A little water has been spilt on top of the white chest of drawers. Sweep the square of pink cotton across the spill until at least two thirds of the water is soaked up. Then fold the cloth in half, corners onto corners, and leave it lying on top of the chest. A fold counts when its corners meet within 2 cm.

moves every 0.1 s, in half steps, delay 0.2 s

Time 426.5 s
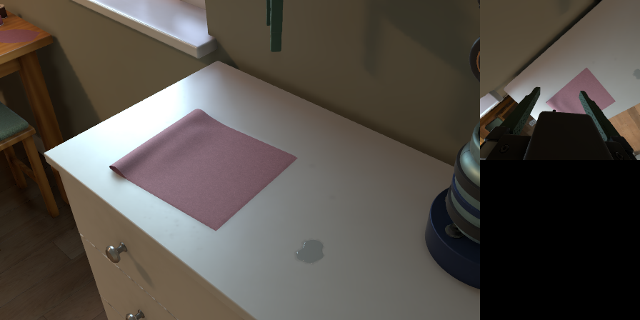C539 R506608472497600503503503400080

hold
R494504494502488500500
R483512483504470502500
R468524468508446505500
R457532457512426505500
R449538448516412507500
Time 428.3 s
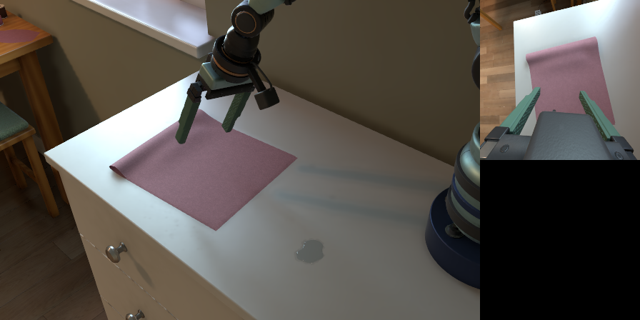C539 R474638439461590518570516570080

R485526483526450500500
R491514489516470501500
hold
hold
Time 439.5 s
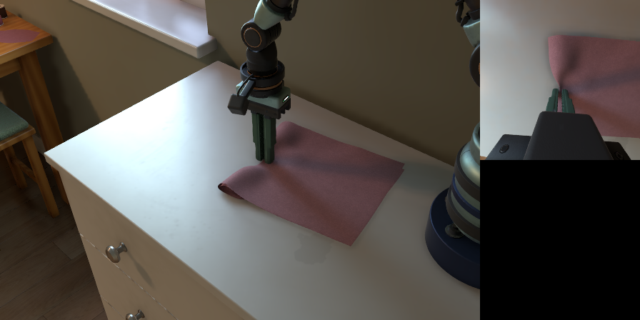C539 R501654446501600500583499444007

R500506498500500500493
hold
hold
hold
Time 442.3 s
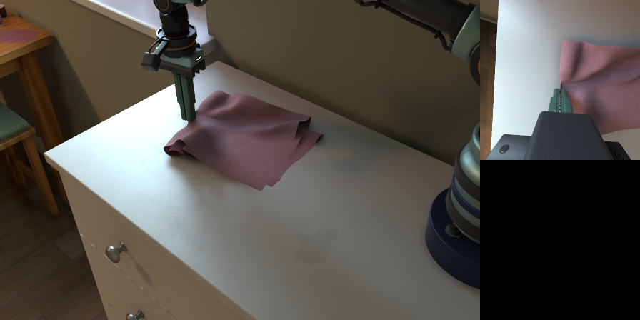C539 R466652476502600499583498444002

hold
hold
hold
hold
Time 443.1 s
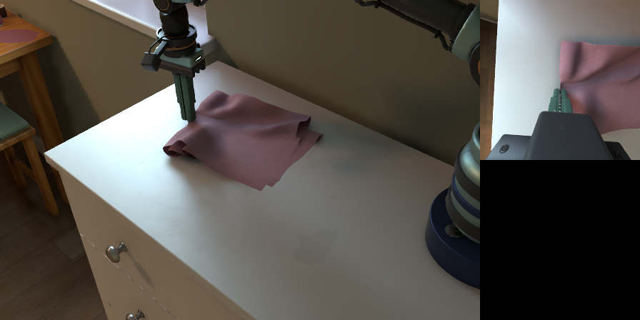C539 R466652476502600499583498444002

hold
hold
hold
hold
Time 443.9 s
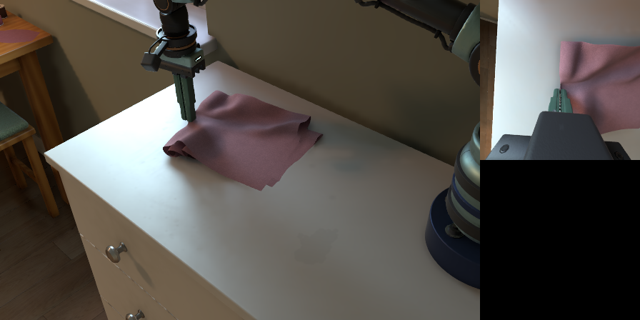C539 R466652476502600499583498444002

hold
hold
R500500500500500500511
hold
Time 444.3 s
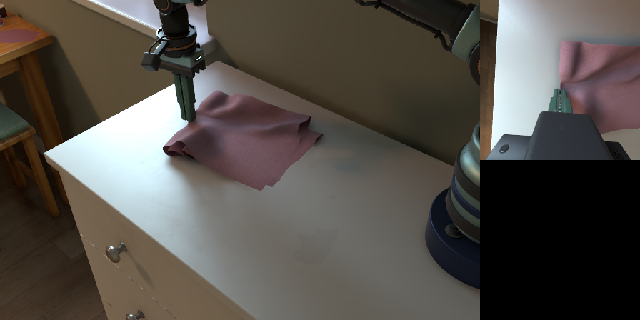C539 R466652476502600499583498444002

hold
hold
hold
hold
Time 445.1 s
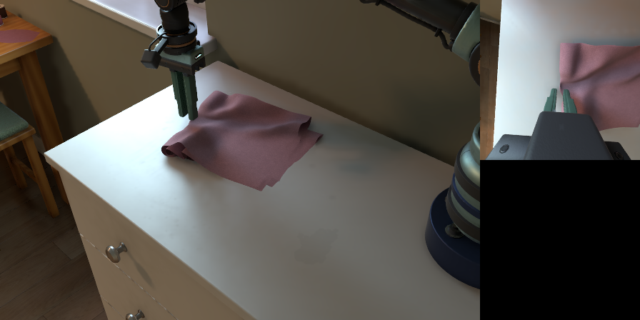C539 R466648476500600500583500444013

R541454457509498513500
R554480444507498509500
R561496436506498506500
R565500432505498508500
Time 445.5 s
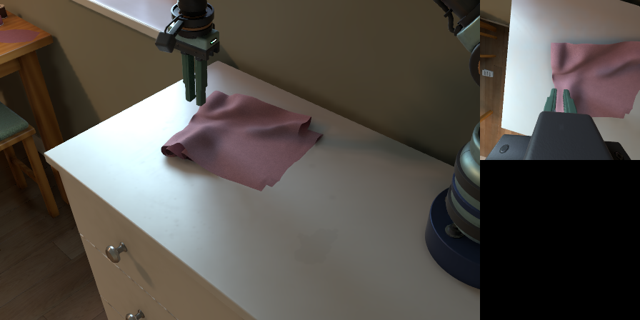C539 R473638468491599506583511445013

R567504430505498508500
R567508430504498506500
R567518430504496506500
R565528434505496508500
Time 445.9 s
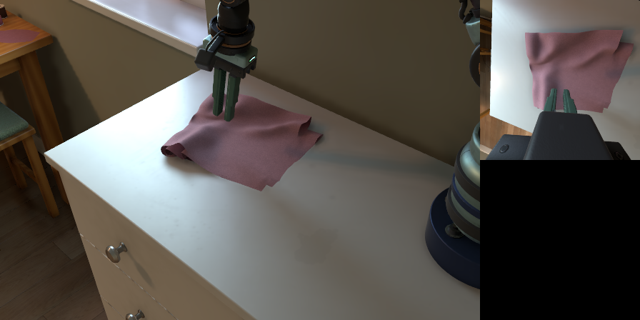C539 R487638454484598511583519447013

R558536440505496510500
R550540445505496508500
R539536457504496506500
R528526470502498506500
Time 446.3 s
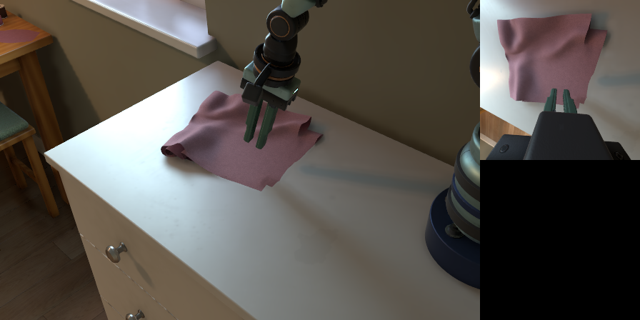C539 R499645441477596514582527450013

R515516481
R507506492500500500500
hold
R500500500
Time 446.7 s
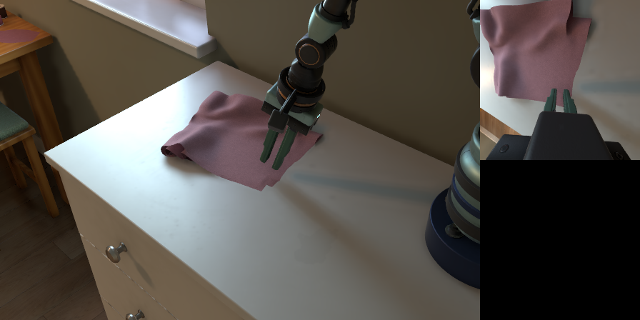C539 R503649437474595515582530451013

hold
R495504492500496500500
R487508483502492502500
R483512479502492502500
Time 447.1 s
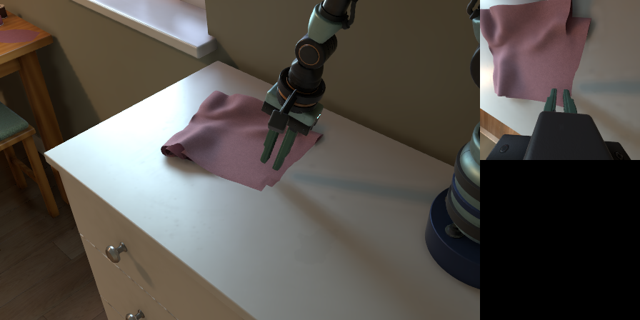C539 R503649436474595515583530452013

R486516477500492502500
R489516483
R495516492
hold
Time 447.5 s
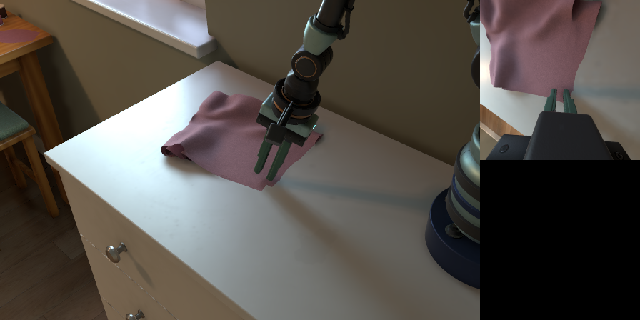C539 R500652432472595514585531457013

R500506498500498500500
hold
hold
R500504498
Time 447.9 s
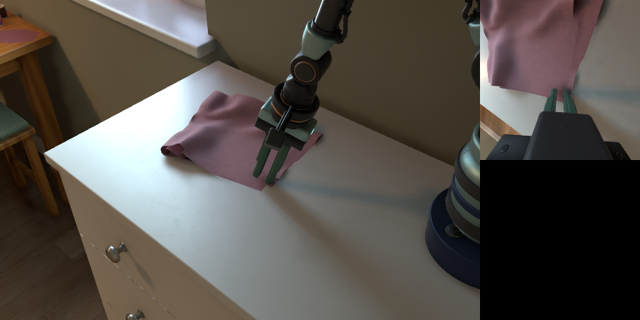C539 R500653432472595514585532458012

R500502498
hold
hold
R496500494
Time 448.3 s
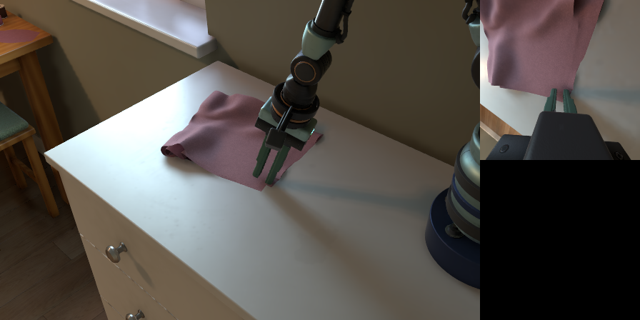C539 R499653432472595514585532458012

R493500489500498502500
R491500487502496502500
R491502485502494502500
R491500485500494502500
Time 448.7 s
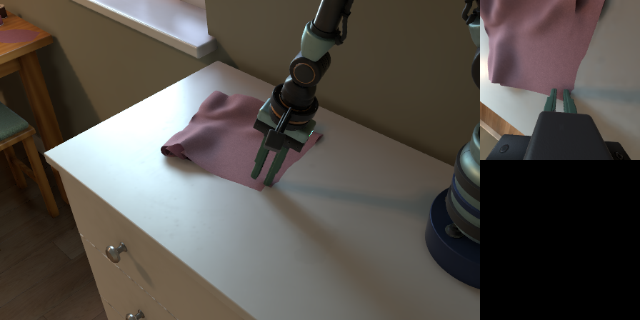C539 R498653431471595514585533459012

R491500487500496500500
R493502491
hold
hold
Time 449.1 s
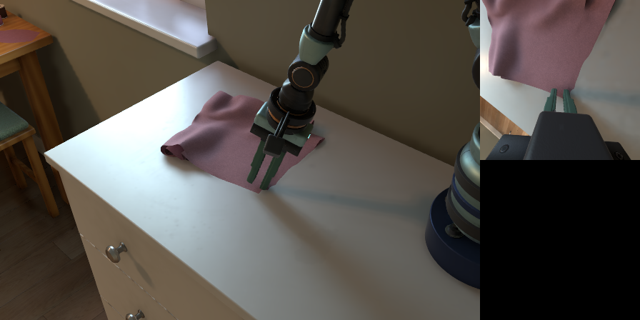C539 R497653429470594513586533462012

hold
R500482498
R502464502
R511452519502506502500
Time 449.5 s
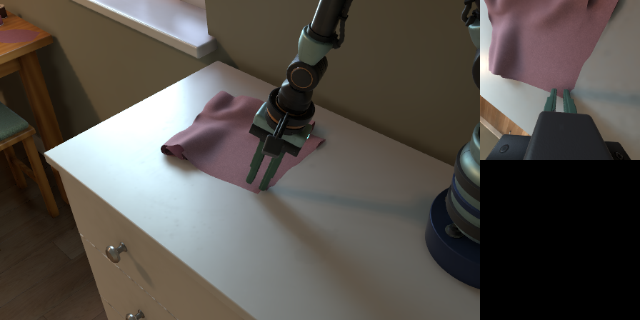C539 R497651428470594513586533462013

R521456540502514504500
R534472562502524504500
R541490579504528504500
R546500585504530506500
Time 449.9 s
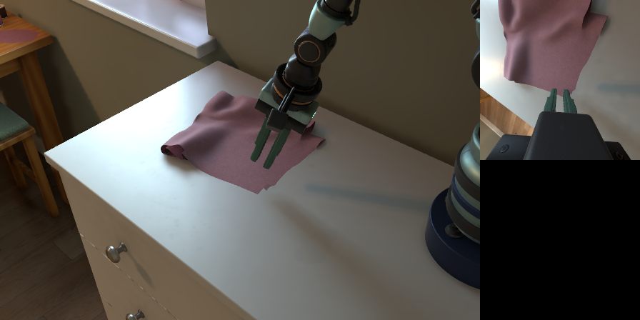C539 R501643436469594517582535454013

R548502588504530506500
R550500590506530504500
R548500591506528504500
R546500585506526504500
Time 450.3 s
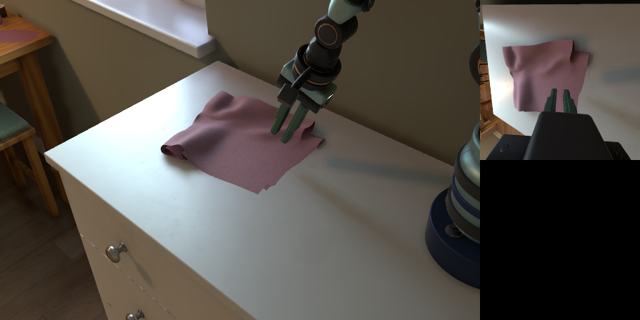C539 R510643453470592526568540439013

R545500579506524504500
R538500563504520502500
R527500546502514502500
R514500525502506500500
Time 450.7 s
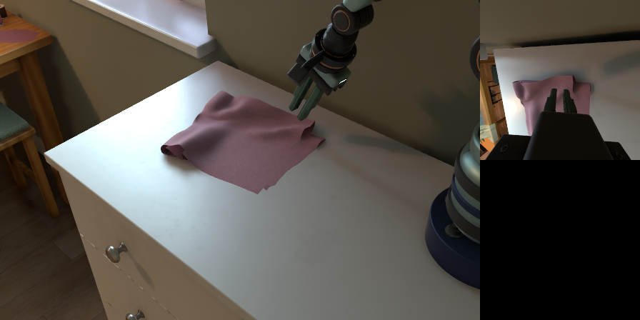C539 R518643467473590534556543429013

R507500511
hold
hold
R504514506500502500500
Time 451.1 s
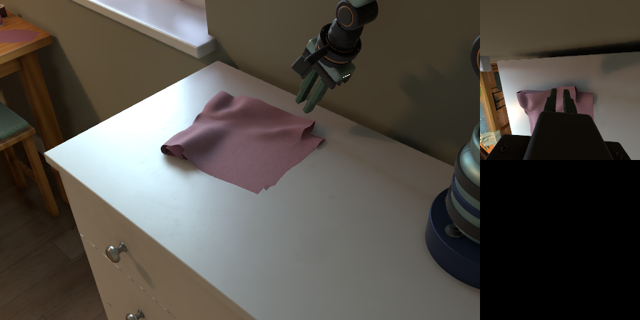C539 R520643471473590535554544428013

R503528512
R503536510500502500500
R502536506
R500532502
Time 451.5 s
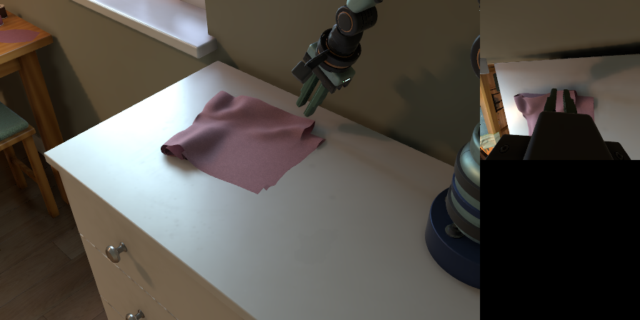C539 R520648472474590536553544428013

R500522502
R500510500
hold
R502504500500500500500
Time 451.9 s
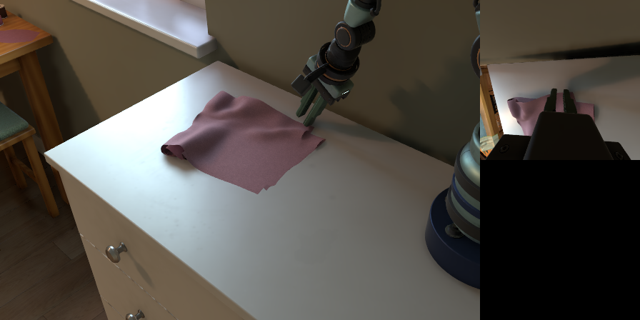C539 R520652473474590536553544428012

hold
hold
R507506492498500498500
R511506485494500498500
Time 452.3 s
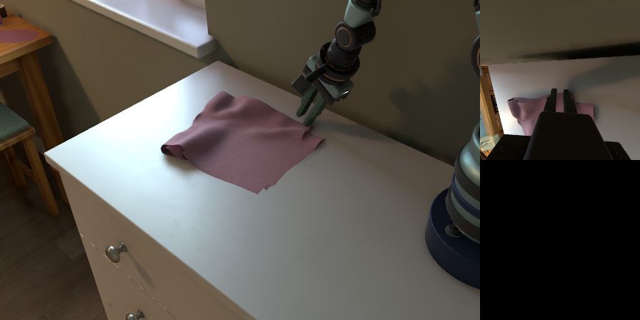C539 R520652473474589536553545428012

R513506481492500495500
R515506479492500495500
R515506479492500493500
R515506479492500493500
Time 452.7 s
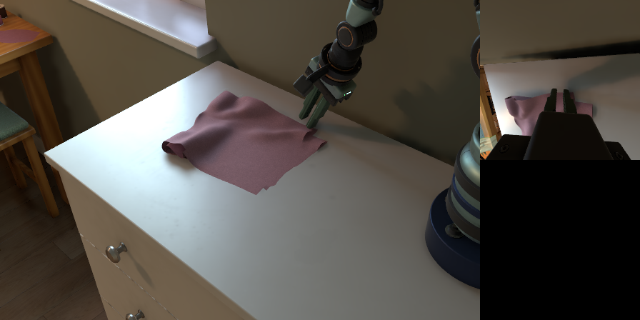C539 R523652469476591533554541426012

R515506479492500493500
R515506481494500496500
R511506487
hold
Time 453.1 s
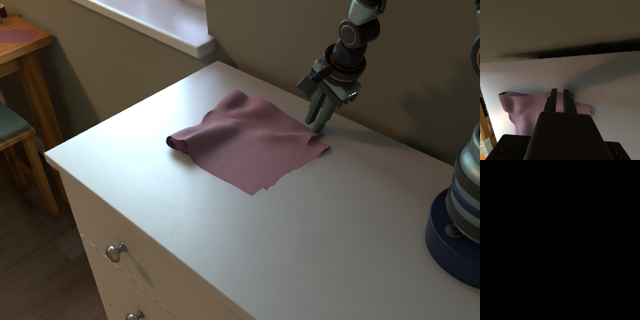C539 R525653466479593529554536424012

hold
hold
hold
R504490496
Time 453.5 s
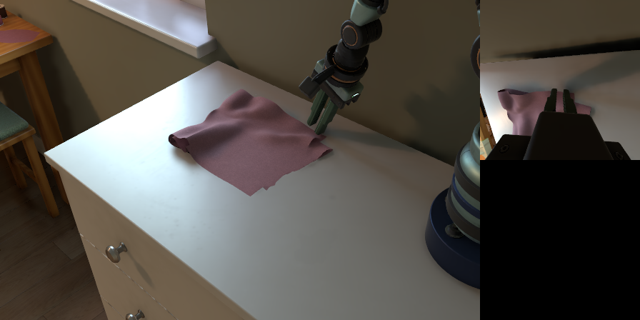C539 R525653466479593529554536424012

R504474494498498498500
R501466486496496496500
R500470470492494493500
R499484456490492493500
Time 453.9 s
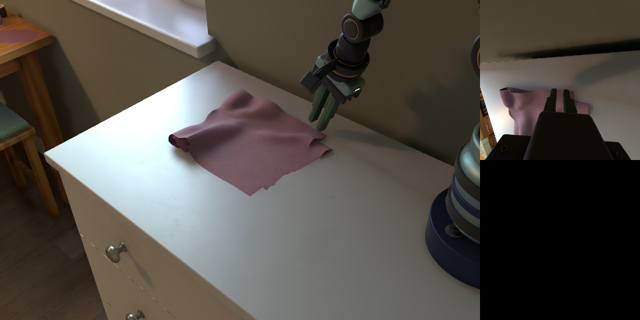C539 R526648464480594527556534425013

R499498450491490491500
R497502454491490491500
R498502464492492493500
R499502480
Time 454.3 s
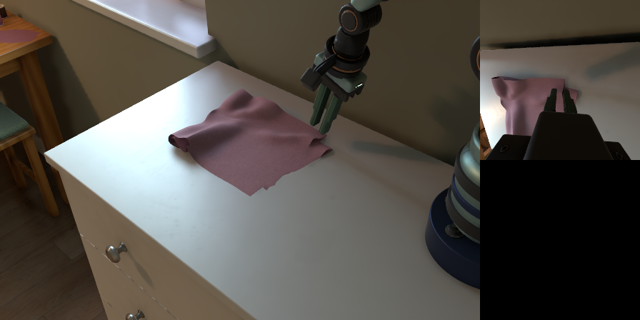C539 R525646455483597520563526426013

R499502492498498498500
hold
hold
R498512498500500500487
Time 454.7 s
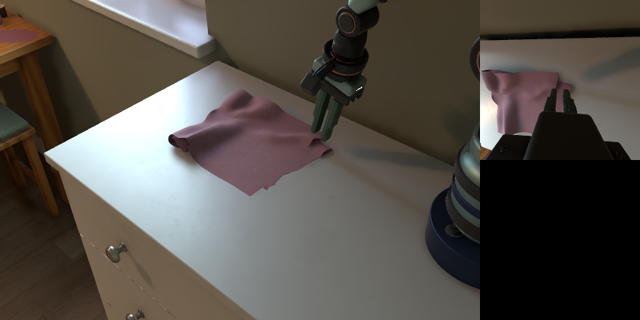C539 R525647453485597517565523427013

R500522498
R500528500
R500526502
R500522500
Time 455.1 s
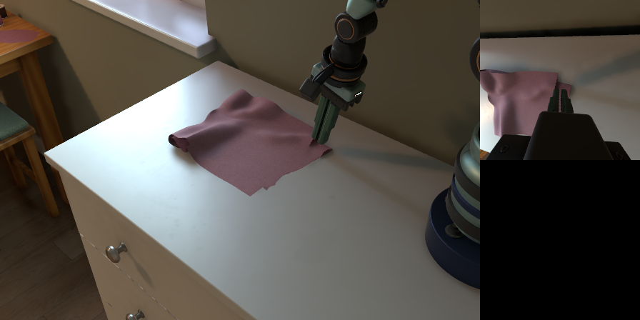C539 R525650452485597517565523427000

R500516500
hold
hold
hold
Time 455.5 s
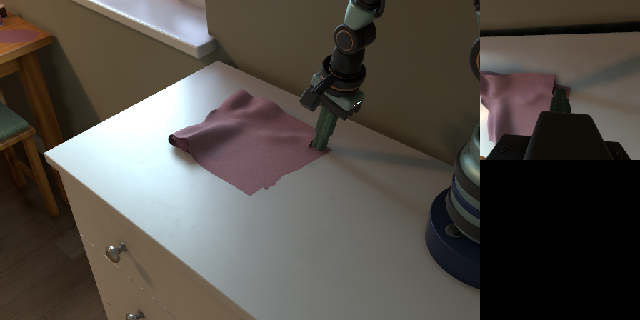C539 R525653453485597517565523427000

R501504508502502502500
R503504514504504502500
R505504516504504504500
R507504519504506504500
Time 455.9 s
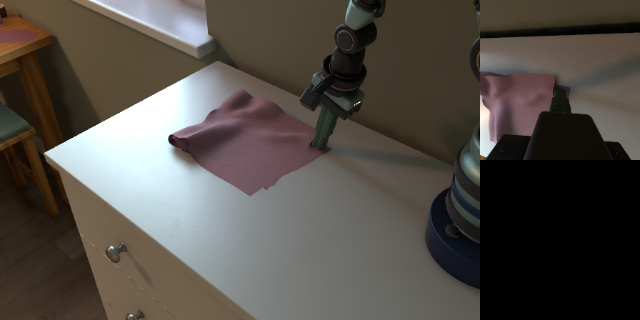C539 R525653454484597519563525427000

R509504519504506504500
R509504519506506504500
R509504519506504504500
R509504519504504502500
